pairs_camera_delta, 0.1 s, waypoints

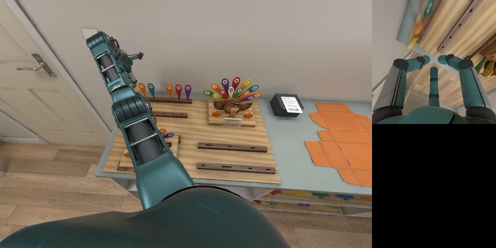R -272 -189 714, -1 53 85, -1 85 -53, 21, tips 0 -19 152, 16 9 152, -16 9 152. Base. Head 20 54. Camera 657, 0 -59 -80

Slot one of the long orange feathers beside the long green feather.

position x=+31 y=-34 z=+49 rotation rx=+4.6 ry=-8.9 rz=+8.1 grip=+1 thumb thumb_x=+0 thumb_y=+0 thumb_z=+0 index index_x=+0 index_y=+0 index_z=+0 middle middle_x=+0 middle_y=+0 middle_z=-1 | head pan=+0.3 tilt=+0.0
